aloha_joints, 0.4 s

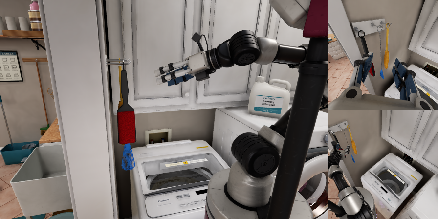R joints -18 -47 131 -46 43 -115, 342 -30 1705, 90 -22 -38, -32 -92 -22, 65. Torso joints 380. Camera 217 625 1802, 19 -93 -30, -98 -20 1
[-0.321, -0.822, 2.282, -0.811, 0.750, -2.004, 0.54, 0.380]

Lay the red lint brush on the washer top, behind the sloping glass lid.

[-0.686, -0.552, 2.314, -1.349, 1.033, -1.449, 0.33, 0.380]
